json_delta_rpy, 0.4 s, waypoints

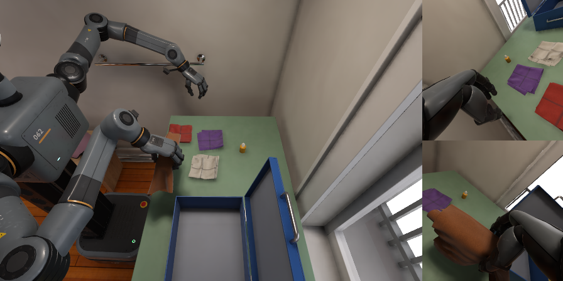R 482 -31 227, 0 0 -100, 100 2 0, 58, tips 17 0 123, 26 75 125, 6 75 125, -15 70 121. L 534 413 182, 2 0 -100, -94 33 -1, 30, tips 17 -24 123, 26 -70 125, 6 -71 125, -15 -70 121. Base. Camera 665 -450 825, -5 65 -76, 100 5 -2

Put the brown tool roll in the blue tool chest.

{"right": {"position": {"x": 33.6, "y": -53.4, "z": 8.6}, "rotation": {"roll": 0.1, "pitch": 0.0, "yaw": 0.0}, "grip": 0.45, "thumb": {"thumb_x": 1.0, "thumb_y": 22.4, "thumb_z": -0.2}, "index": {"index_x": -0.9, "index_y": -9.3, "index_z": -1.8}, "middle": {"middle_x": 0.0, "middle_y": -6.9, "middle_z": -1.9}, "ring": {"ring_x": 0.0, "ring_y": -2.1, "ring_z": -0.5}}, "left": {"position": {"x": -0.2, "y": -0.1, "z": 0.1}, "grip": 0.32, "thumb": {"thumb_x": -0.1, "thumb_y": -0.1, "thumb_z": 0.0}, "index": {"index_x": 0.3, "index_y": -0.8, "index_z": -0.1}, "middle": {"middle_x": 0.0, "middle_y": -0.5, "middle_z": 0.0}, "ring": {"ring_x": 0.0, "ring_y": -0.3, "ring_z": 0.5}}}
